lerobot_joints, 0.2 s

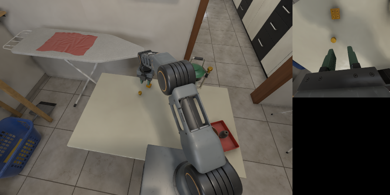R joints -27 59 65 0 57 39, 581 267 149, 0 0 -100, -20 -98 0, 35. Torso joints 576. Base. Camera 11 177 812, 56 8 -83, 15 -99 0
{"j1.pos": -27.1, "j2.pos": 58.5, "j3.pos": 65.0, "j4.pos": -0.1, "j5.pos": 56.7, "j6.pos": 38.5, "grip.pos": 37, "t1.pos": 576.4, "forward.pos": 0.0, "left.pos": 0.0, "turn_left.pos": 0.0}

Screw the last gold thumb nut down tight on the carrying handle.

{"j1.pos": -29.6, "j2.pos": 66.9, "j3.pos": 58.3, "j4.pos": 0.4, "j5.pos": 54.9, "j6.pos": 25.2, "grip.pos": 37, "t1.pos": 576.5, "forward.pos": 0.0, "left.pos": 0.0, "turn_left.pos": 0.0}
